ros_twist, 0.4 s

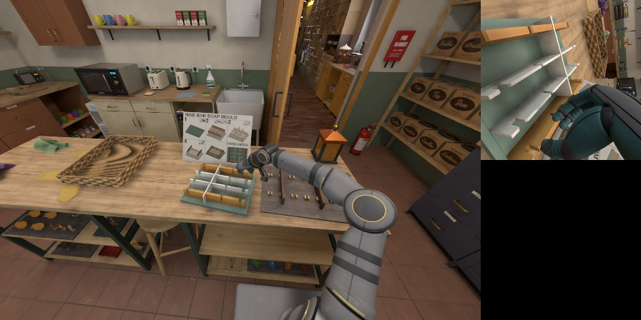R 581 181 126, 46 -14 -88, 14 99 -8, 26, tips 13 20 104, 18 59 105, 4 58 105. Base. Head 5 39. Camera 26 166 646, 78 6 -63, 8 -100 0

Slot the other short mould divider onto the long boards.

twist: {linear: {x: 0.004, y: -0.227, z: -0.006}, angular: {x: 0.04, y: -0.03, z: 0.06}}
gripper: {position: 0.026}
thumb: {thumb_x: 0.000, thumb_y: 0.000, thumb_z: 0.000}
index: {index_x: 0.000, index_y: 0.000, index_z: 0.000}
middle: {middle_x: 0.000, middle_y: 0.000, middle_z: 0.000}
cmd_vel: {linear: {x: 0.000, y: 0.000}, angular: {z: 0.000}}
head: {pan: 0.00, tilt: 0.00}
